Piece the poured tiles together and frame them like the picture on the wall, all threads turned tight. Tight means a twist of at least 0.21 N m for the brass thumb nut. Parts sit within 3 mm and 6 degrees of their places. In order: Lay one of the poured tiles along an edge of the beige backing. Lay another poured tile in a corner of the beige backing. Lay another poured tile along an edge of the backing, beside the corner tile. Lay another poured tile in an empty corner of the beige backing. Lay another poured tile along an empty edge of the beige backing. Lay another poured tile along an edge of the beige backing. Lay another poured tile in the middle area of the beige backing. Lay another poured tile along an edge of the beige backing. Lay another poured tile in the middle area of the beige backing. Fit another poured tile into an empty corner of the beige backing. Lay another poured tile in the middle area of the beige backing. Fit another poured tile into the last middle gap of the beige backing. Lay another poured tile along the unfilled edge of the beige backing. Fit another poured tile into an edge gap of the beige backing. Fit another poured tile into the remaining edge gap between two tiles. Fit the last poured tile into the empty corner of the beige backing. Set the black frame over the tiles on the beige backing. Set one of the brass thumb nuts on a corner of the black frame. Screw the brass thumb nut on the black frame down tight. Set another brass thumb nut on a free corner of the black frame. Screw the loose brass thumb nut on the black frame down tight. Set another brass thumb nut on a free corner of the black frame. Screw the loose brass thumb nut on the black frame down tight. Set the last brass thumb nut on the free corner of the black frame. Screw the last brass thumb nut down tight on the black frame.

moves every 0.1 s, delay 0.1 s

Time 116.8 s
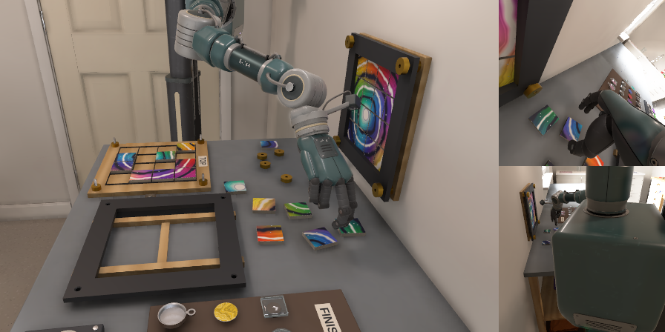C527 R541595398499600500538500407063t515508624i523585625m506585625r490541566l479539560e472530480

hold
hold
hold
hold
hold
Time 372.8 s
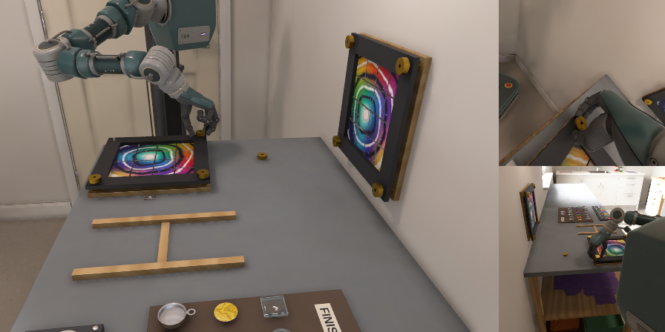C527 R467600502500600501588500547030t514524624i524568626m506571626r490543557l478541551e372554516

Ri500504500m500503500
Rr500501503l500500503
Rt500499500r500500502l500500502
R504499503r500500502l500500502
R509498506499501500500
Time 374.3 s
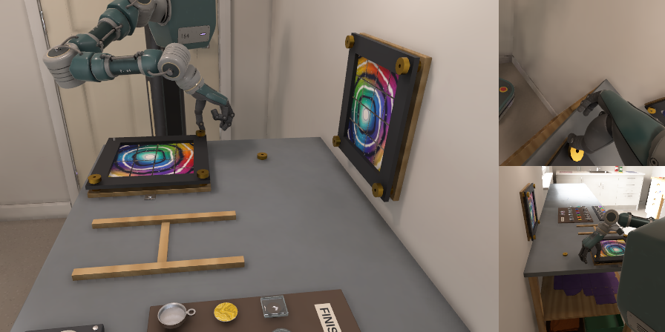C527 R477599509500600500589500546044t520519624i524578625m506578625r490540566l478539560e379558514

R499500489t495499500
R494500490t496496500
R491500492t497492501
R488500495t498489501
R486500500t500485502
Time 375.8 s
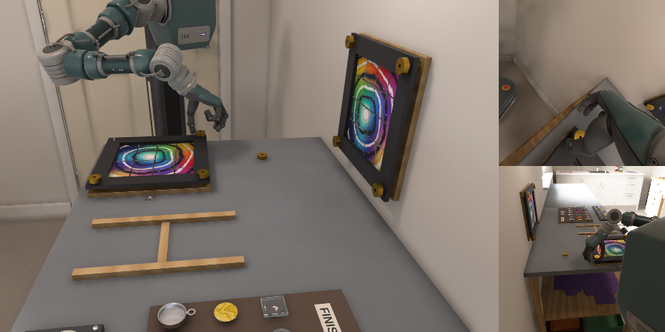C527 R472599507500600500589500546053t519510625i524578625m506578625r490540566l478539560e375556515

R501500502t497505499
Rt497505500
R502499502t497506500
Rt496507500
hold
Rt496508499
R503499502
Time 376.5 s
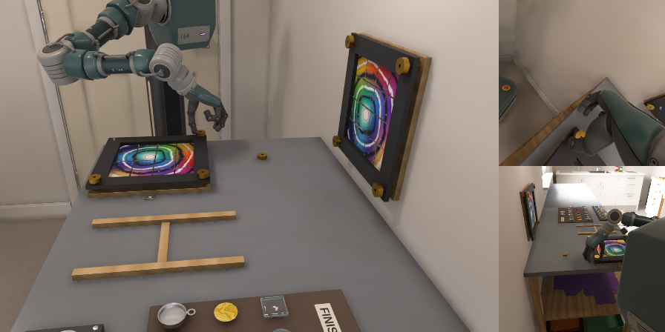C527 R472599507499600500589501546050t516513625i524578625m506578625r490540566l478539560e375556515

R505499505t496509499
R509499508t495509499
R512499507t495510499
R514499503t495510499
R513499498t494507499
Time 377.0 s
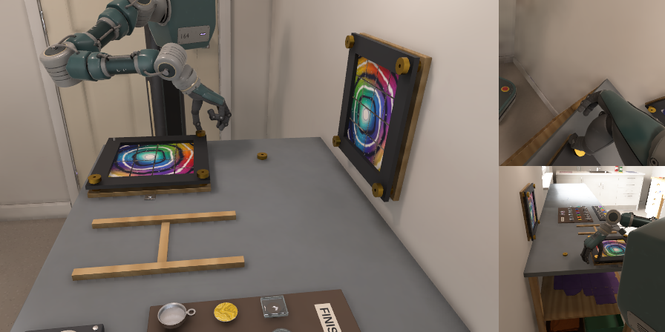C527 R475599509499600500589501546046t517518624i524578625m506578625r490540566l478539560e376557515

R511499493
R506499491t496500500
R501499491t501495500
R497499491t503493501
R494499492t504491501
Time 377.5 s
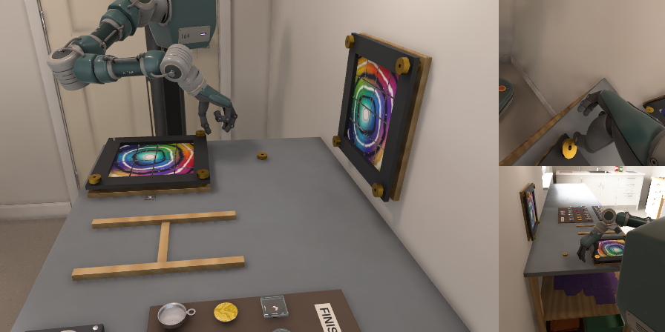C527 R479599505500600500588500547039t512524623i524578625m506578625r490540566l478539560e381559514

R490500494t503489501e492493500
R486500497t503485501
R484500502t503481502
R485500507t505476503
R487501511t509472503
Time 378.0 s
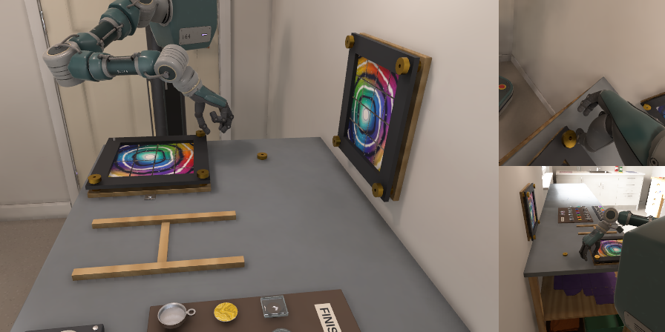C527 R476599503501600500588499547032t507531621i524578625m506578625r490540566l478539560e378556514

R490502515t512470503
R496504517t520473502
R504505514t519486500
R511503508t506502500
R513500503t496513500
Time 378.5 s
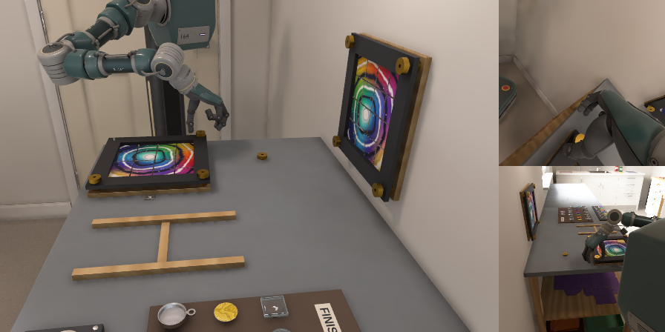C527 R473599508500600500589501546064t522499624i524578625m506578625r490540566l478539560e375556515

R512499499t493515500
R510499496t494512500
R507499491t492510500
R504499487t491508500
R499500486t489504500
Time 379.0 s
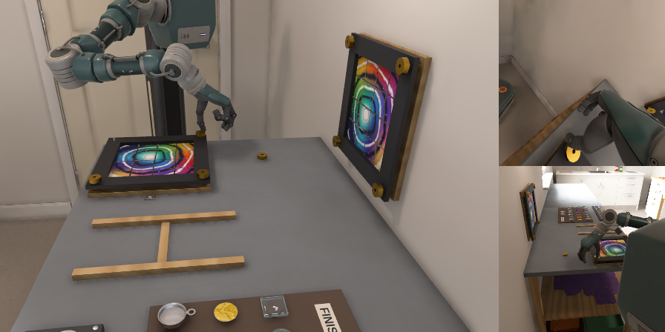C527 R478599507499600500589500546045t524518624i524578625m506578625r490540566l478539560e380558514

R493500488t488498500
R488500493t490494500
R485500497t492490501
R486500503t497486501
R487500507t501484502
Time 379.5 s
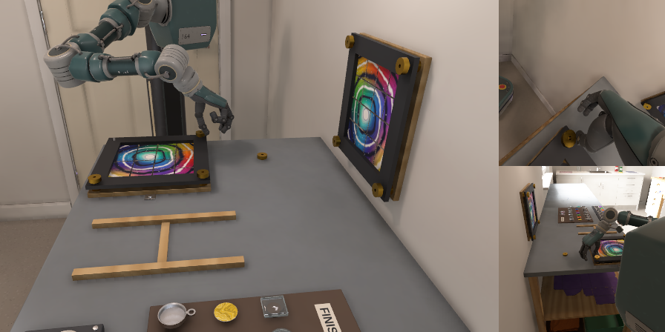C527 R476599503500600500588500547035t506528622i524578625m506578625r490540566l478539560e379557514

R490501512t507482502
R494502515t511484502
R500504514t514489502
R506504512t514494502
R509504509t514498502
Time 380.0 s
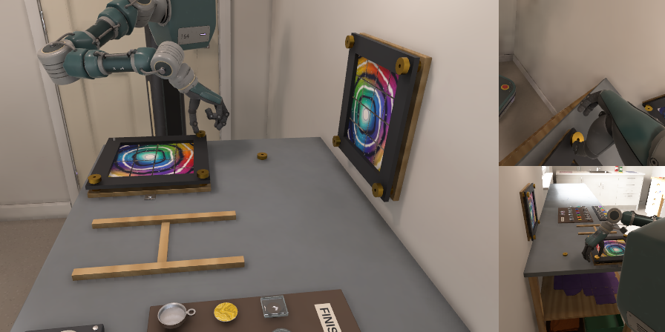C527 R473598507500600499588501547055t507508623i524578625m506578625r490540566l478539560e375556515

R510504506t514503501
R510504502t514510501
R510504499t512515501
R508504496t509520500
R505504493t506524500
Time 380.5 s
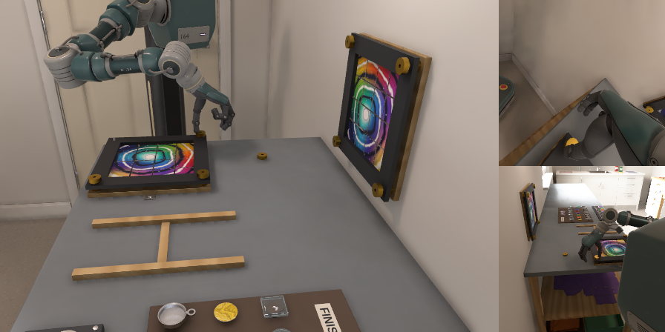C527 R477598506498600498589502546065t520498624i524578625m506578625r490540566l478539560e380558514

R500504493t503528499
R496504493t501530499
R493504496t498530498
R492504500t496529497
R492504505t494526497
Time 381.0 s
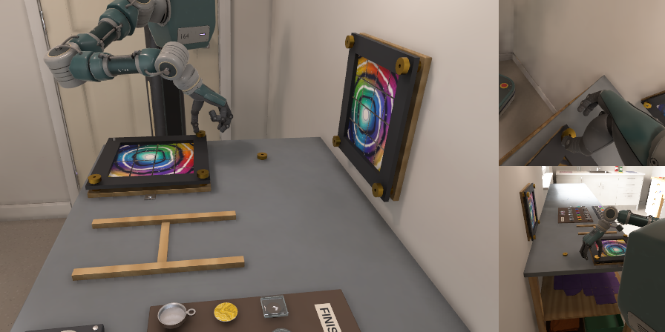C527 R475598503498600499589502546052t527511624i524578625m506578625r490540566l478539560e380557513

R493504509t493524497
R496505513t492522496
R499505515t492520496
hold
R503504508
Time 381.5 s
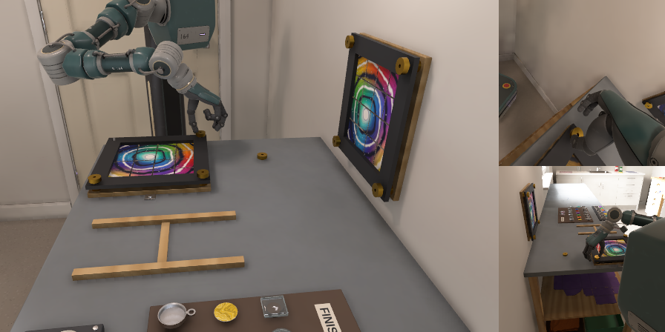C527 R471598505498600499589502546046t512517624i524578625m506578625r490540566l478539560e376556515

Rt501519497
Rt502519497
Rt503519497
R504504506t504519497
R506504508
R508504509t505519497
R508504510
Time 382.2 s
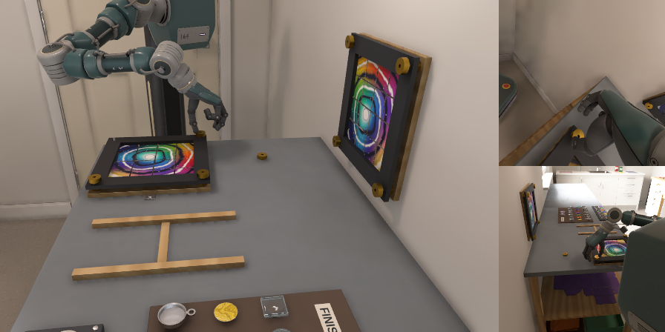C527 R472598506498600498589502546049t511514624i524578625m506578625r490540566l478539560e375556515

R509504510t506523497
R510504509t507525496
R511504508t507527496
R511504506t505530495
R508502500t498514497
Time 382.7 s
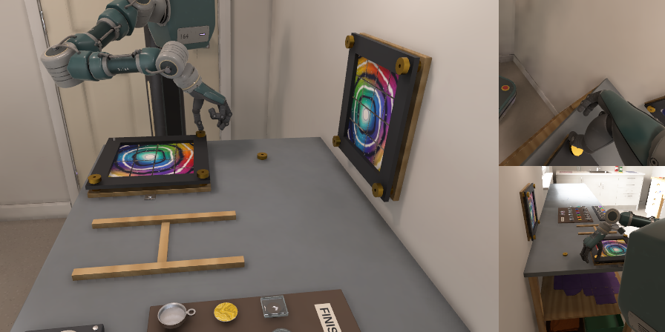C527 R476599509499600499589502546034t519529623i524578625m506578625r490540566l478539560e378557514

R504500497t497488502
R502499497t496481504
R502499497t497483503
R502499496
R501500494t498493500
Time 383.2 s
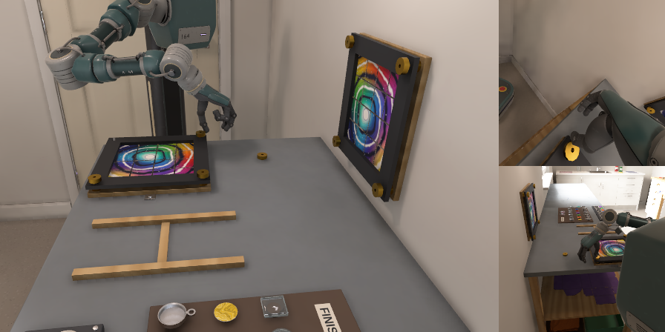C527 R478599507500600500588500547041t517522624i524578625m506578625r490540566l478539560e380558514

R499500493t497492500
R497500493t496490500
R495500493t495488501
R494500493t494485501
R492500494t493482501
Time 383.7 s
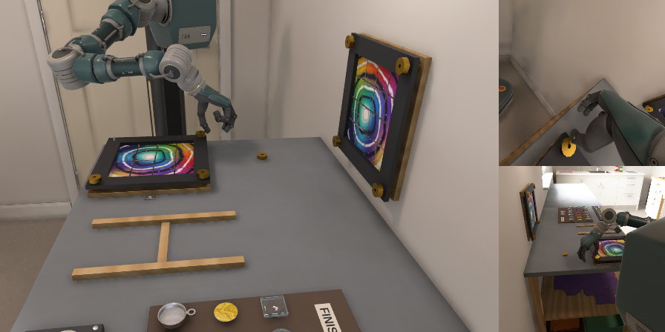C527 R478599505500600500588500547037t519526623i524578625m506578625r490540566l478539560e381559514

R490500496t493479501
R489500497t495475502
R488500499t499472502
R490500504t505476501
R493501507t509488500
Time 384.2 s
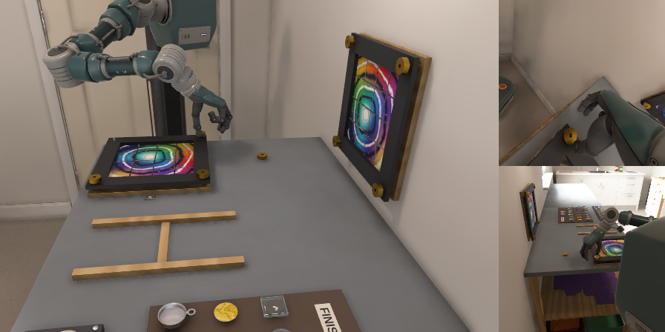C527 R474599503500600500588500547057t508506624i524578625m506578625r490540566l478539560e378557514

R497499506t505506500
R498500506t503514500
R499500506t502514500
R499500507t501511500
R501499508t501512500
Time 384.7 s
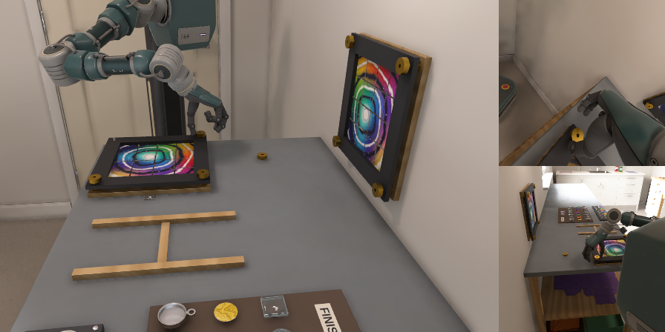C527 R472599505500600500589501546056t514507624i524578625m506578625r490540566l478539560e375556515

R503499508t501513500
R505499508t501514500
R506499507t500514499
R507499506t499514499
R507500503t497511499
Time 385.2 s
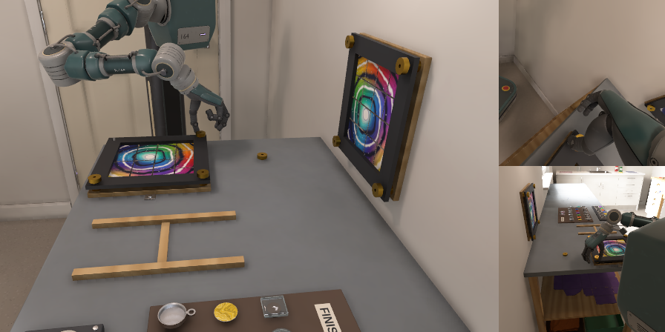C527 R473599508499600500589501546047t518516625i524578625m506578625r490540566l478539560e376557515

R507500501t496507499
R507500500t496502499
R506499500t496498500
R505499499t499493501
R505499498t500492501
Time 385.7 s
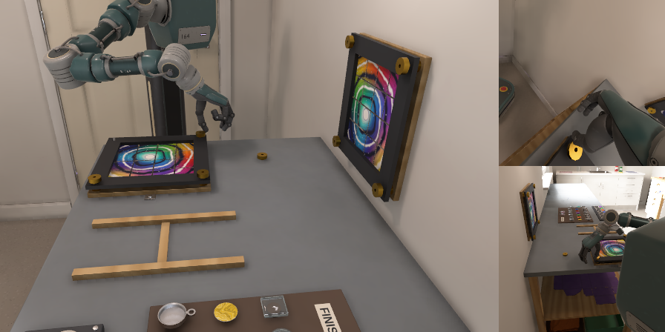C527 R477599508500600500588500547039t514524623i524578625m506578625r490540566l478539560e379558514

R504499496t500491501
R502500495t499491500
R500500494t498491500
R499500493t496490500
R497500493t495489501e499496499
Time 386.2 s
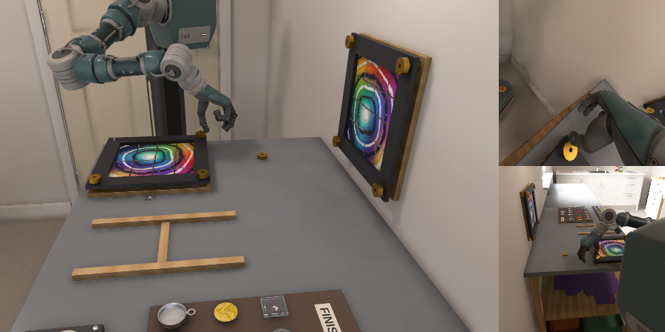C527 R479599507500600500589500546041t519522624i524578625m506578625r490540566l478539560e381559514

R495500493t494487501e497495499
R493500493t494485501
R492500494t493482501
R491500495t492478501
R500500501500500500500t491475501
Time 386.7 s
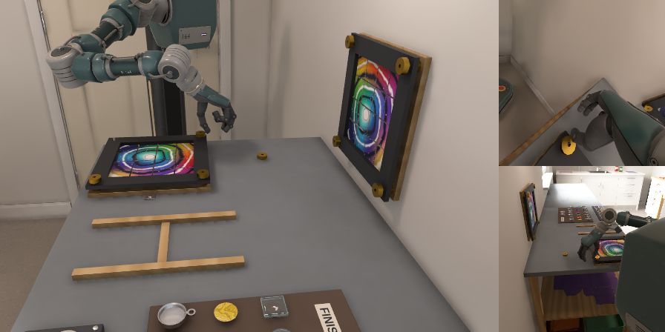C527 R478599505500600501589500546035t518528623i524578625m506578625r490540566l478539560e380558514

Rt491471500
Rt491470499
Rt492472498
Rt492471499
Rt495472499
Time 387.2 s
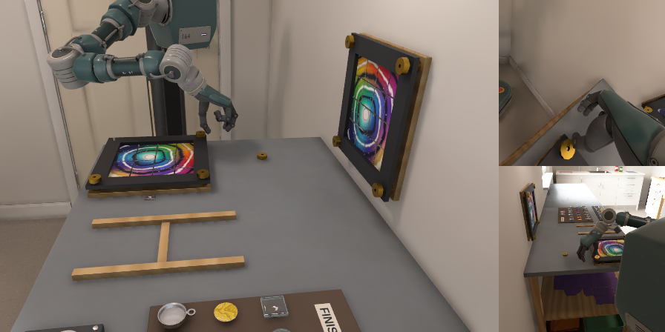C527 R479599505501600501589499546043t510520623i524578625m506578625r490540566l478539560e381558514

R495500500t502476499
Rt508488499
Rt508500500
R506500500t506516502
R511499498t505518503
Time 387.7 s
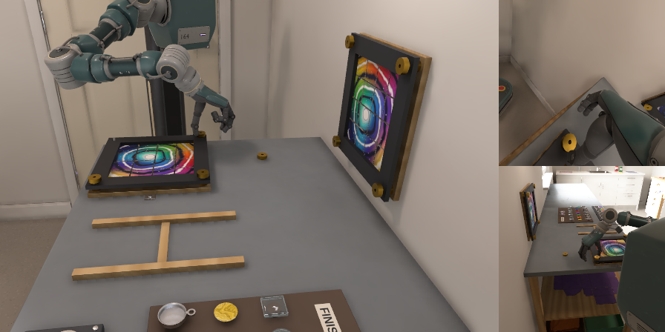C527 R477599504500600500589500546069t511494622i524578625m506578625r490540566l478539560e380558514

R511494499t504521502
R507488502t506524500
R493489501t506520499
R477493497t501506499
R467499495t499497500
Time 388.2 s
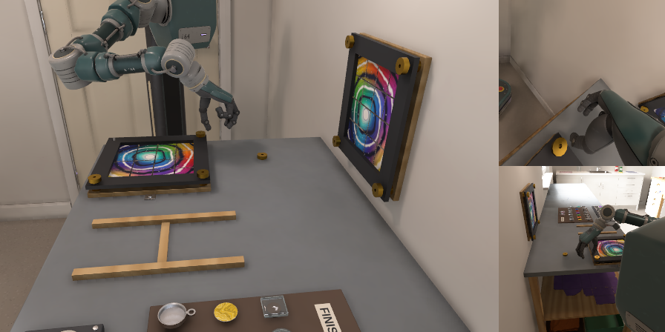C527 R479596503500600500588500547041t517522624i524578625m506578625r490540566l478539560e383558512

R466500495t498497501i500499500m500499500
R477505497t499498501i499500500
R490510499t500505500i499497500m500497499r500500499l501500499
R499511501t500502500i500497500m500497500r500500501l501500500
Rt500503500i500499500m500498500r499500500
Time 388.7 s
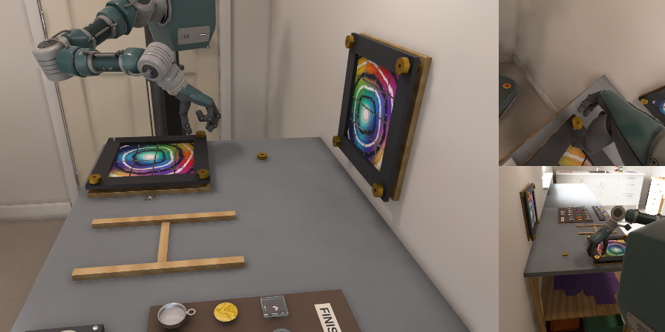C527 R467598501500600501589499546041t516520624i523576625m506576625r490540566l479539559e372553516

Rt499499500m500500501r500500501
Rt500502500i500499500m500499500
Rt500507499i500496500m500496499r500500498l500500498
R500500501t500503500i500497500m500496500r500500499l500499500
R501502501i500496500m500496500r500501500
R501504501499499501500t500502500i500498500m500499500r500500501l500500501
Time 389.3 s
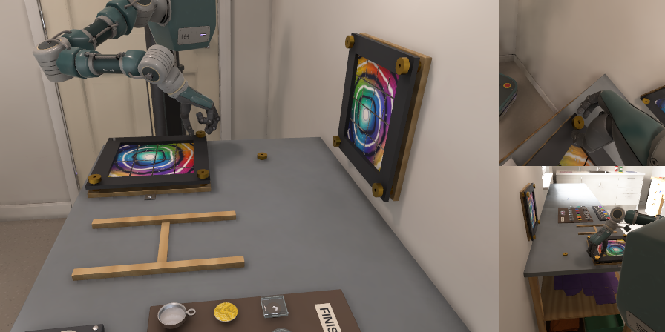C527 R467599501500600501589499546032t515525624i523573625m506572625r490540565l479539559e372554516

Rt500498500i500501500
Rt500503500i500496500m500496500
hold
Rm500496500
Rt499503500i500501500m500501500
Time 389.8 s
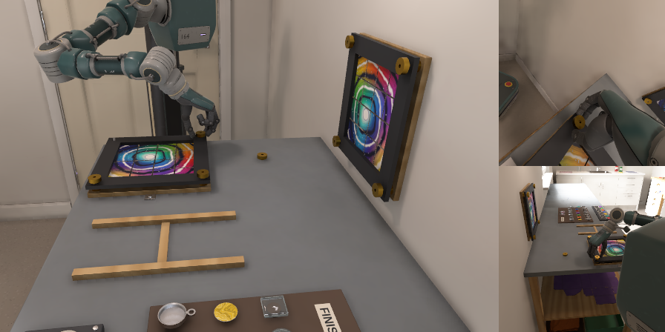C527 R468600501500600500588500547026t516527624i523569625m506568625r490540566l479539560e373554516

Rt499503500m500501500
Rt500503500
Rt500503500
Rt500501500
Rt501510497i500495499m500494498r500500499l500500499
Rt502517494i499491498m500490497r500500497l501500497
Rt501513496i499493499m500492498
R501499502t501516495i499492498m500492497r500500497l501501497
Rt502519494i499491498m500491497r500500497l501500497
